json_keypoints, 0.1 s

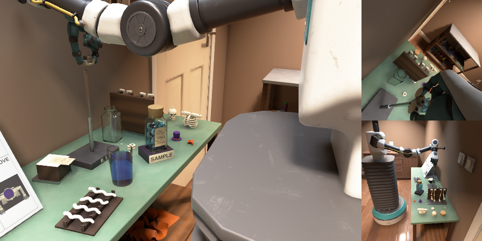R 601 -363 293, -10 10 -99, -9 -99 -9, 23, tips 17 23 124, 14 76 125, 6 45 63, -10 42 56, -22 41 51. Base. Camera 88 331 427, 31 -89 -34, -94 -34 2
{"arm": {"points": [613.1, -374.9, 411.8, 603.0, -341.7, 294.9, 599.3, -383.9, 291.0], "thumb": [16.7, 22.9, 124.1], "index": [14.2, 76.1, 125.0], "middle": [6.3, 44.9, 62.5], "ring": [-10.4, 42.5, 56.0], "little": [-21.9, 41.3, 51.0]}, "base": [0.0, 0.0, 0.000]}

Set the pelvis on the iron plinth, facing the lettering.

{"arm": {"points": [619.0, -366.4, 409.1, 608.5, -345.2, 290.6, 606.0, -372.1, 289.2], "thumb": [17.4, 33.2, 122.0], "index": [15.4, 65.5, 123.3], "middle": [6.3, 44.9, 62.4], "ring": [-10.6, 42.8, 55.8], "little": [-21.4, 41.3, 51.0]}, "base": [0.0, -0.2, 0.000]}
